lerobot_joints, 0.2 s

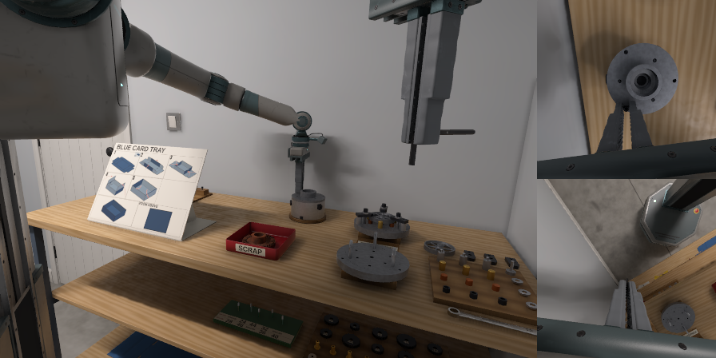R joints 115 71 -104 132 -78 92 -123, 426 -358 371, 0 0 -100, -6 100 0, 4. L joints 75 46 -95 67 86 -72 162, 692 433 97, 0 0 -100, -65 -76 0, 12. Torso joints 896. Base. Camera 167 -599 390, 35 91 -21, 93 -36 1
{"right_j1.pos": 114.7, "right_j2.pos": 71.0, "right_j3.pos": -104.2, "right_j4.pos": 132.3, "right_j5.pos": -78.1, "right_j6.pos": 91.7, "right_j7.pos": -123.3, "right_grip.pos": 3, "left_j1.pos": 75.1, "left_j2.pos": 45.8, "left_j3.pos": -94.9, "left_j4.pos": 67.0, "left_j5.pos": 86.2, "left_j6.pos": -71.5, "left_j7.pos": 161.9, "left_grip.pos": 9, "t1.pos": 896.4, "forward.pos": 0.0, "left.pos": 0.0, "turn_left.pos": 0.0}

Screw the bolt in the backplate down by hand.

{"right_j1.pos": 114.7, "right_j2.pos": 71.0, "right_j3.pos": -104.2, "right_j4.pos": 132.3, "right_j5.pos": -78.1, "right_j6.pos": 91.7, "right_j7.pos": -123.3, "right_grip.pos": 0, "left_j1.pos": 75.1, "left_j2.pos": 45.7, "left_j3.pos": -94.7, "left_j4.pos": 66.9, "left_j5.pos": 86.2, "left_j6.pos": -71.7, "left_j7.pos": 164.4, "left_grip.pos": 0, "t1.pos": 896.5, "forward.pos": -0.1, "left.pos": 0.0, "turn_left.pos": 0.0}
